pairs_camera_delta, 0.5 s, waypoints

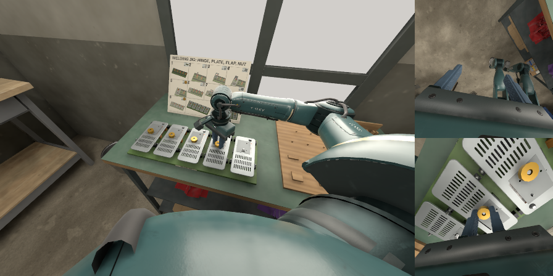R 45 22 577, 0 70 72, -66 -54 53, 25. L -419 167 218, 0 70 72, 92 -27 26, 94. Base. Head -25 46. Camera 481, 0 -70 -72

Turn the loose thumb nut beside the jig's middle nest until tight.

R: position x=+0 y=+0 z=+0 rotation rx=+0.5 ry=+45.9 rz=+47.5 grip=-12 | L: position x=+0 y=+0 z=+0
